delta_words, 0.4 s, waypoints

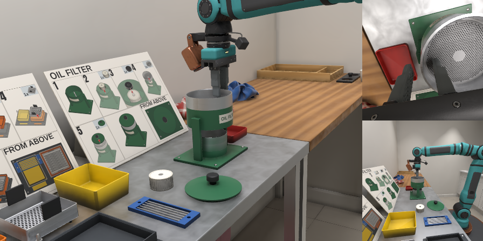R 95 230 1095, 0 100 0, -58 0 -81, 32. Camera 401, -2 27 96, 100 6 0

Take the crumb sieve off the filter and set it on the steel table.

R down 4 near 1 close 32
